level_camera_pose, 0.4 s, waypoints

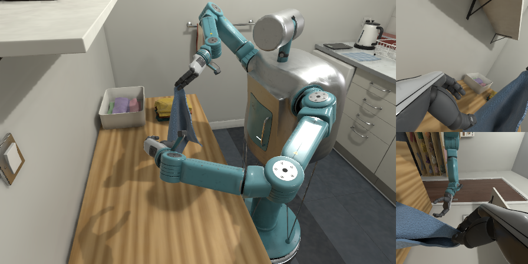R -69 381 876, -73 65 -20, 0 -30 -95, 0, tips 19 40 125, 21 54 127, 4 44 125. L -116 511 694, 25 41 88, 96 0 -27, 47, tips 16 -16 124, 21 -78 125, 4 -78 125. Base. Camera 772, 0 56 83, 100 0 0
R483595469427565480500470405000t500500500i500500500m500500500 L471628424525541588596500473047t500500500i500500500m500500500 B500500500

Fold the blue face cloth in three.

Rt502542476i497470484m502488492 Lt500501500
